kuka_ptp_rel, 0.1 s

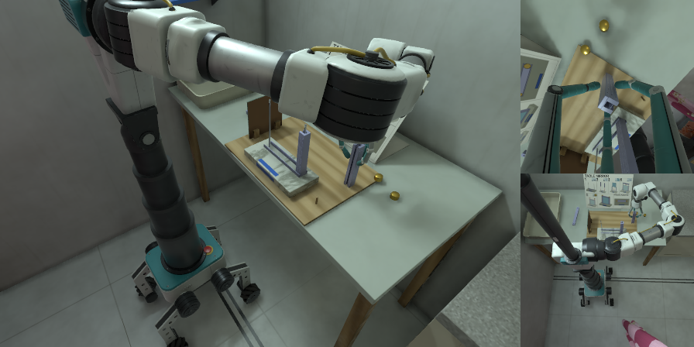R joints 82 73 -94 94 -94 78 24, 478 -409 964, 0 -1 -100, -100 5 0, 33, tips 0 -22 200, 21 12 199, -19 11 200. Torso joints 470. Base. Camera -144 -768 1530, 43 58 -69, 79 -61 -2

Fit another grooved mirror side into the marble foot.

GRIP(24.2)
SET_thumb({thumb_x 0.0, thumb_y 1.4, thumb_z 0.0})
